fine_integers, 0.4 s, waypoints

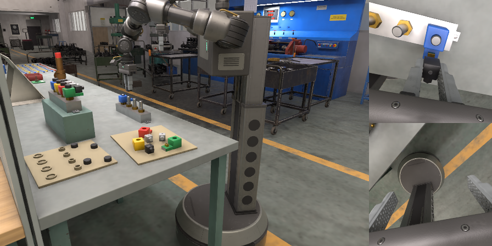R 334 -194 1163, 0 0 -100, 0 -100 0, 110. L 513 -65 975, 0 0 -100, 53 -85 0, 23. Base. Camera 394 1306 1253, -12 -94 -33, -99 13 0
33439,-19369,116283,-31392,-6,-27,11000,51251,-6482,97512,-30160,-8630,-15,2305,0,0,0

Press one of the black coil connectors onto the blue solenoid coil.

33493,-19338,116355,-31390,-4,-30,11000,51251,-6482,94912,-30131,-8843,-77,17,-20,0,0
